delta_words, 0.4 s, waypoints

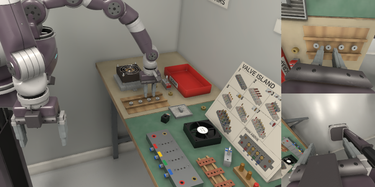R -241 500 534, 0 100 0, -100 0 -7, 94. L 61 751 1149, 1 100 1, -98 1 -20, 30. Base. Camera 799, 1 55 84, 100 -2 0

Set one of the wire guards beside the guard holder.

R near 1 L left 9 up 70 away 33 cw 50 tipleft 1 close 6 B500500500
